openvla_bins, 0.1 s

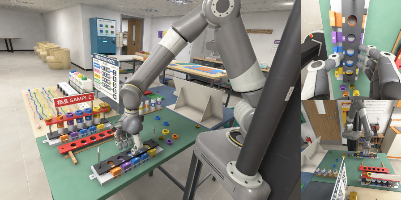R -96 219 727, -9 92 38, -65 -34 67, 42, tips 0 -34 176, 30 31 178, 0 31 178, -30 31 178. Base. Camera 1347, 8 -93 -37

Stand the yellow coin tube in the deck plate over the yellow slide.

128 126 127 128 128 128 70 128 128 128 128 128 128 128 128 128 128 128 128 128 128 128
